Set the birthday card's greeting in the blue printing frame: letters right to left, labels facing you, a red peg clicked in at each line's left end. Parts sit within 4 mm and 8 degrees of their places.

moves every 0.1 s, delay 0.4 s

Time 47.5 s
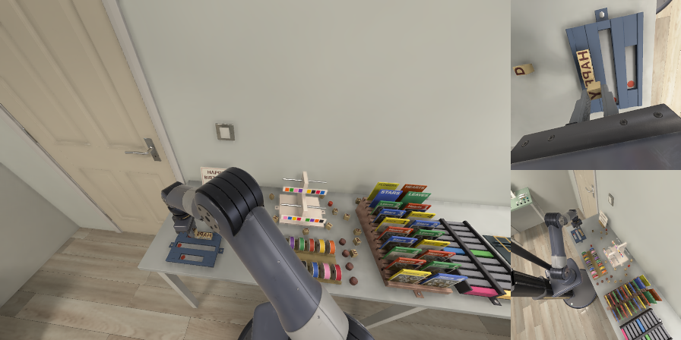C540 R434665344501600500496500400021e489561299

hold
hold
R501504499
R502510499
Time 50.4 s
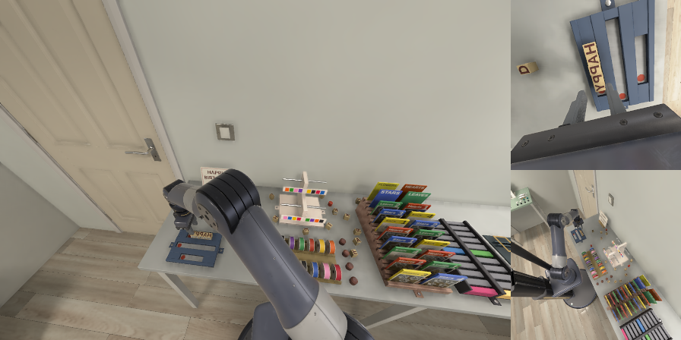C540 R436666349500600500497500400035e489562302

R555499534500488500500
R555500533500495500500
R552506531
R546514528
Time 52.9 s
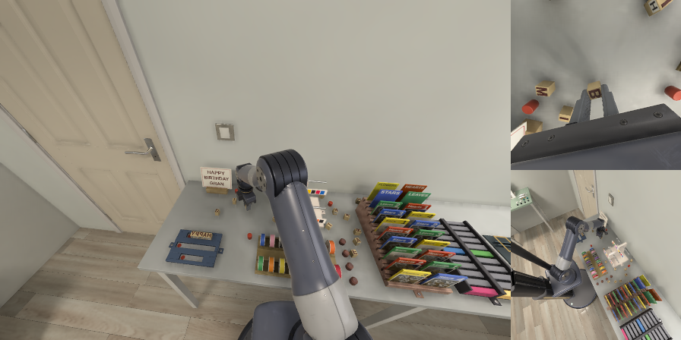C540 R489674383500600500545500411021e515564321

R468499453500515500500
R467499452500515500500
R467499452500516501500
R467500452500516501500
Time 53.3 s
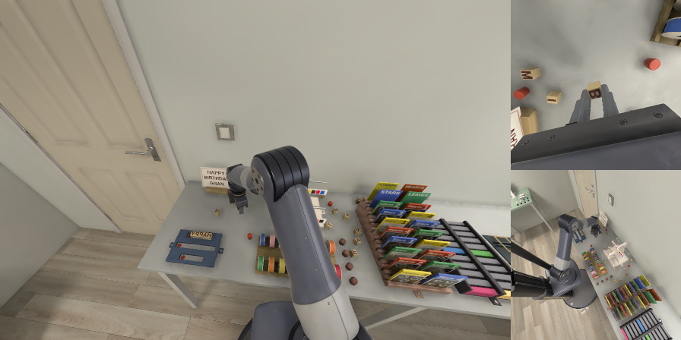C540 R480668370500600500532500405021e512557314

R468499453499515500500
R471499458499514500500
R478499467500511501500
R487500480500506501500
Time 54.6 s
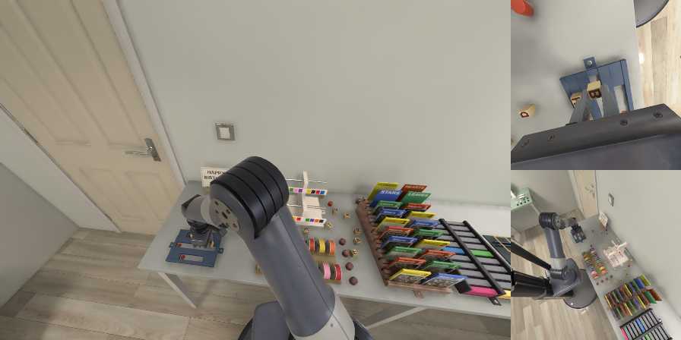C540 R453668332500600500489500401021e499549293

R502509499
R503507499
R504505499
R503504499
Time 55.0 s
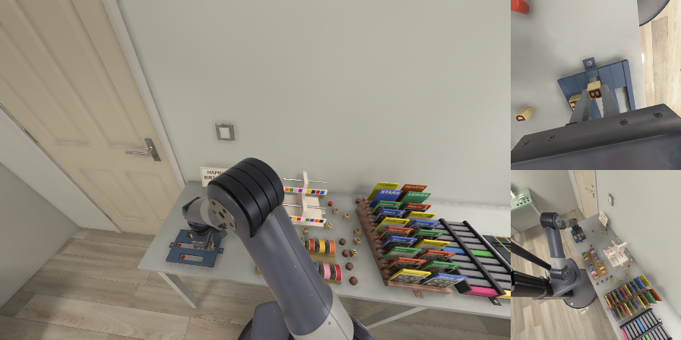C540 R453672332500600500489500401021e497551295

R502503499
R501503499
hold
hold
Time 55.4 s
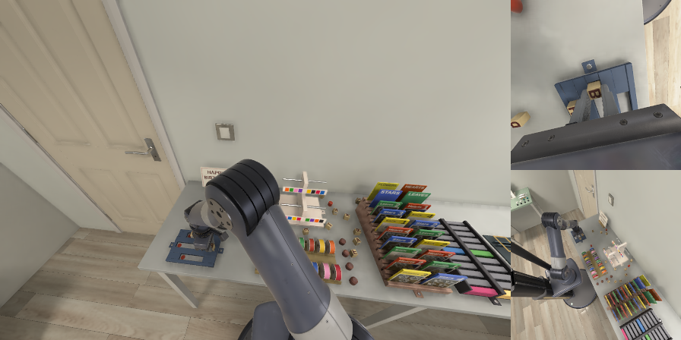C540 R454676332500600500489501401021e496553296

R501500499500500500514
R501499499
hold
R501497500
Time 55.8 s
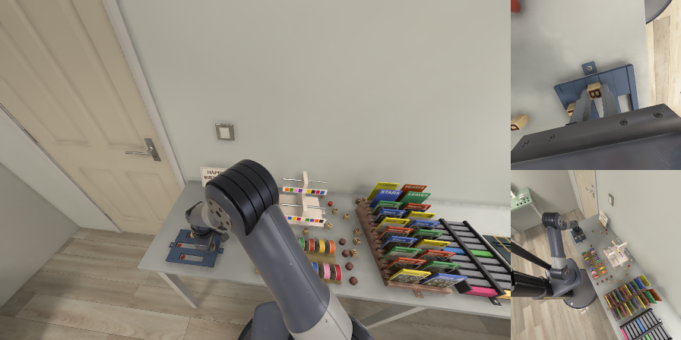C540 R454677332500600501489501401021e495553296

R501494500
R501490500
R501479502
R502470508
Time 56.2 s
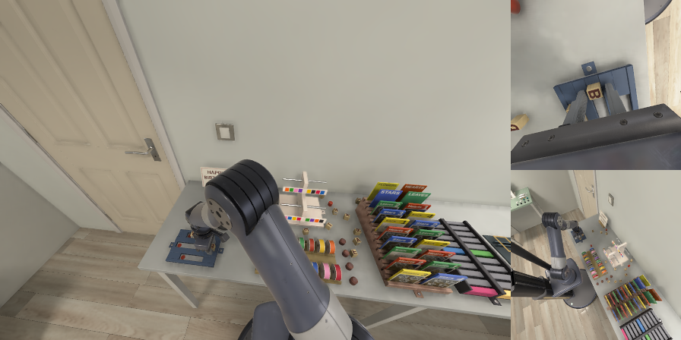C540 R454677332500600500489500401035e495553296

R507474521
R512486535
R516494549
R518498556500499500500
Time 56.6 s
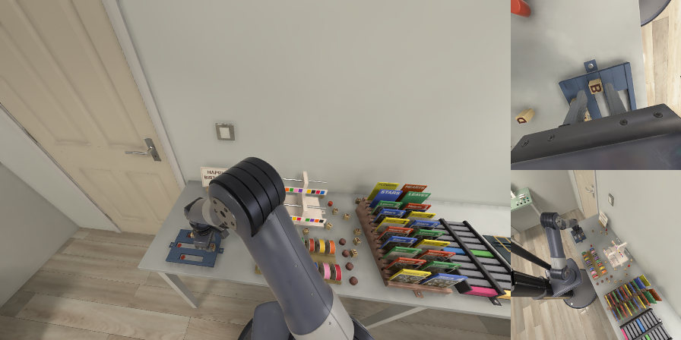C540 R455670333500600501489501401035e498551295

R518500558
R518500558
R518499558500499500500
R518499558
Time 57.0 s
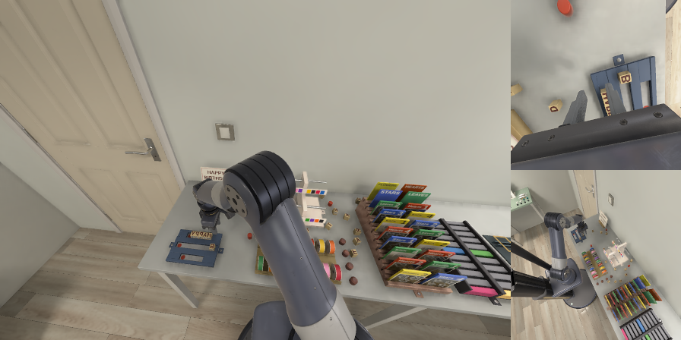C540 R460664350500600500489500401035e502551299

R517500555
R516501550
R512506534
R507513519
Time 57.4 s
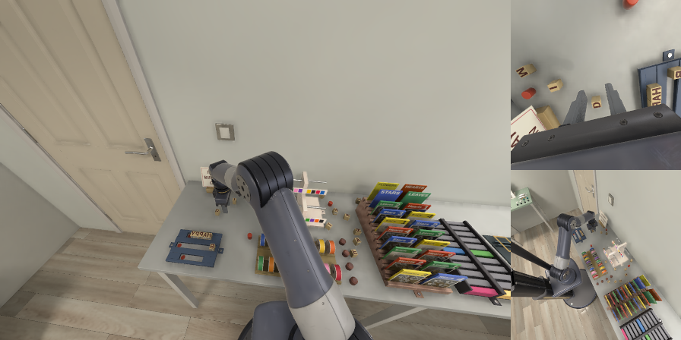C540 R467664376500600499491499400035e505560313

R503523508
R501530502
R501526499
R500515498
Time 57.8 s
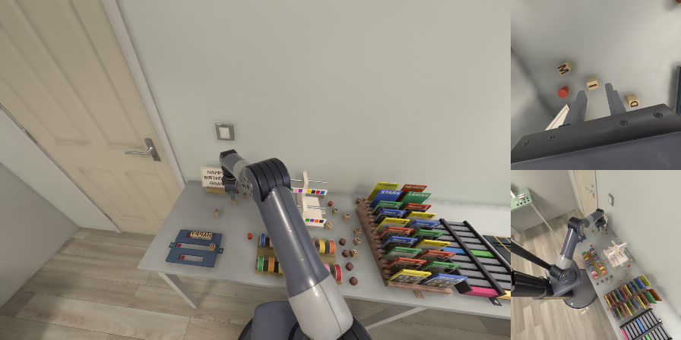C540 R473667394500600499491499400035e507572325

R501505499
hold
R501499499
hold
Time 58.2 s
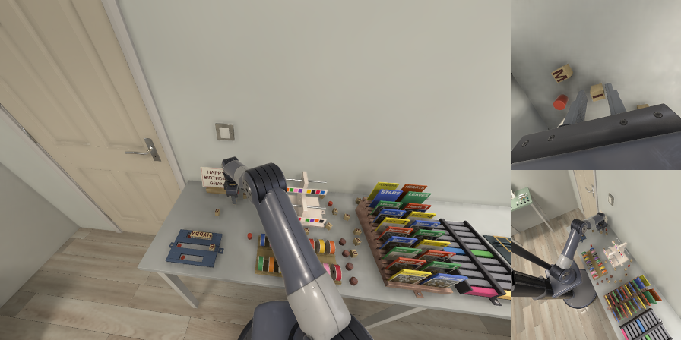C540 R473678396500600500491500400035e506579328

R500499499500499500465
hold
hold
hold
hold
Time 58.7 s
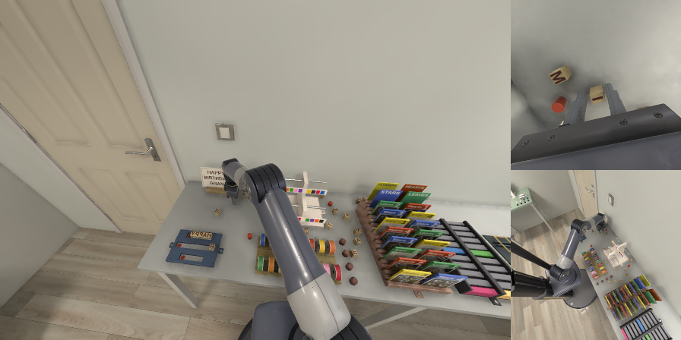C540 R473679396500600500491500400035e506580329

hold
R501498499
R501494499
R501488499
R500476498500499500500
R499468496500496500500
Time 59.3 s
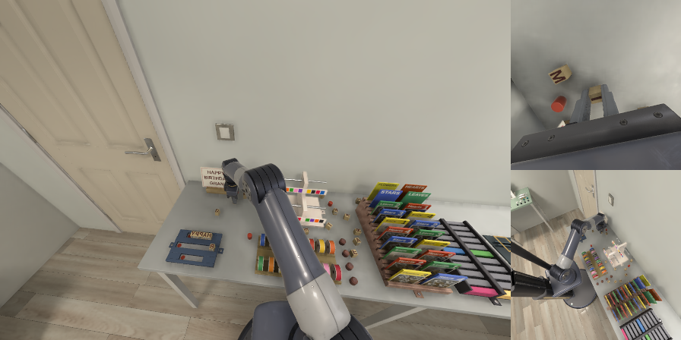C540 R473679396500600500492500400021e506580329

R497471489500485500500
R494480480500474500500
R490490473500465500500
R489496470499458500500
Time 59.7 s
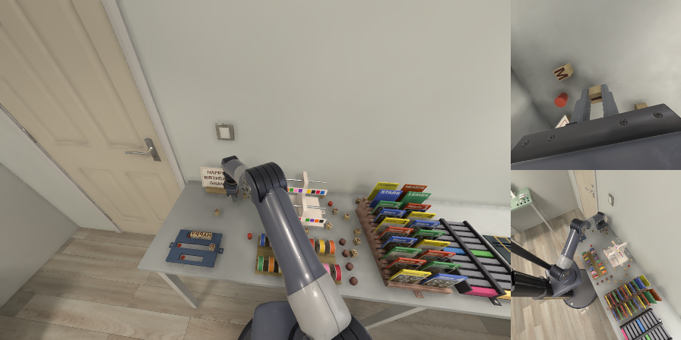C540 R473674395500600500493500400021e507577327

R489499469499455500500
R488499468500455501500
R488499467500455501500
R489499467499455500500
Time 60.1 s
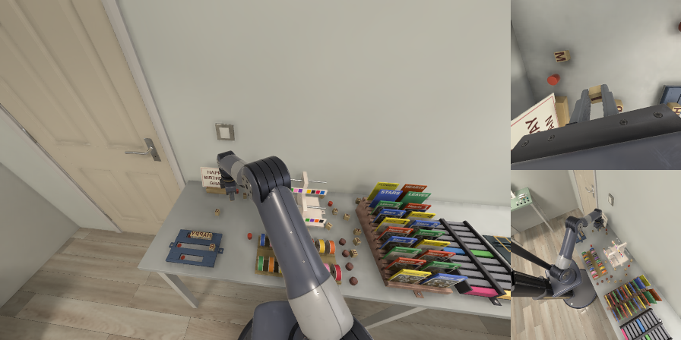C540 R470665388500600500528500404021e506568321

R489499468499455500500
R488499468500455500500
R489499468500455500500
R489499468500455500500
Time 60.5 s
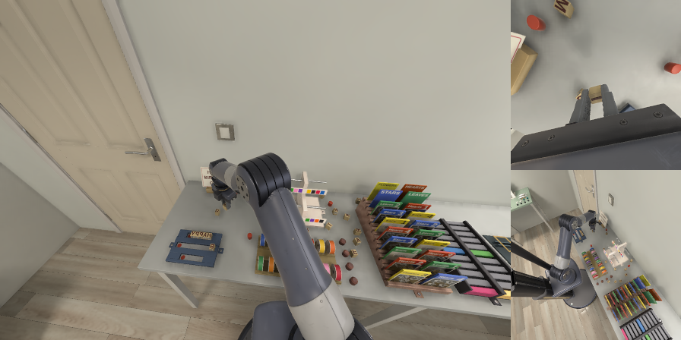C540 R465665375500600500582500442021e504561314

R489499468499455500500
R488499468499455500500
R488499468499455500500
R488499468500455501500
